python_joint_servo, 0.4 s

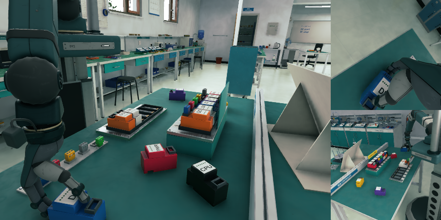R joints 27 68 76 36 119, 598 -255 818, 50 33 -80, -67 -44 -60, 71, tips 15 3 124, 21 89 125, 4 90 125. Torso joints 743. Base. Camera 944 -352 1128, -65 68 -34, 71 70 3
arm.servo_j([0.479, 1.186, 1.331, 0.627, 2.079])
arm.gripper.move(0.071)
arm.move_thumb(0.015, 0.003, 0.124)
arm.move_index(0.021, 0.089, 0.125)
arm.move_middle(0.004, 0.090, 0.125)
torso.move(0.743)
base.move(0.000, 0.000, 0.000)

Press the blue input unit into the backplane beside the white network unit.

arm.servo_j([0.478, 1.156, 1.356, 0.632, 2.080])
arm.gripper.move(0.054)
arm.move_thumb(0.017, 0.033, 0.121)
arm.move_index(0.020, 0.070, 0.124)
arm.move_middle(0.004, 0.081, 0.124)
